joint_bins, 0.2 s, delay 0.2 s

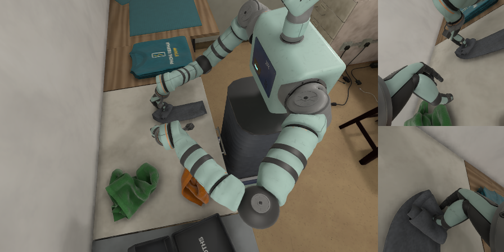R joints 44 12 -28 94 65 -146 132, 506 -98 851, -19 14 -97, 77 -59 -24, 3, tips 13 27 103, 14 47 103, 6 38 53. L joints 73 65 -66 109 94 -58 28, 506 134 961, 0 0 -100, -64 77 0, 22, tips 13 -15 104, 13 -64 105, 6 -36 62. Torso joints 249. Base. Camera 426 501 1648, -4 -51 -86, -98 17 -5

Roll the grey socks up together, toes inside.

127 130 120 147 129 112 136 0 128 128 128 128 128 128 128 128 128 128 128 128 128 128 128 128 70 128 128 128 128 128 128 128 128 128 128 128 128 128
